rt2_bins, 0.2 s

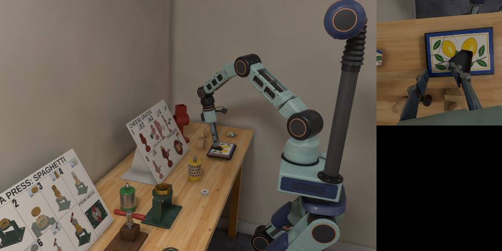R 464 -358 42, -24 -6 -97, -22 98 0, 60. Base. Camera 70 1398 782, 28 -90 -34, -95 -31 3

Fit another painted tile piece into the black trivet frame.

0 129 127 129 128 128 128 162 128 128 128
